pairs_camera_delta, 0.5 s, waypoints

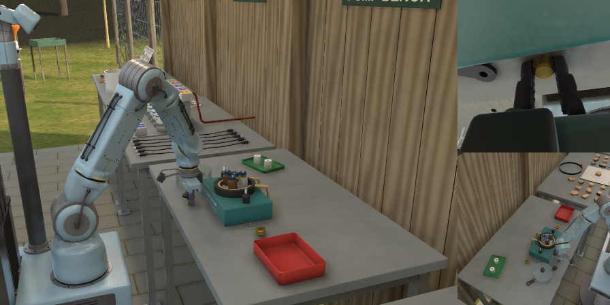R -131 158 1585, 1 95 32, 33 30 -90, 21. Base. Camera 671, -1 -95 -32

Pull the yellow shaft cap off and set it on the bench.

position x=+0 y=+1 z=+0 rotation rx=-0.5 ry=+0.1 rz=-0.3 grip=+15
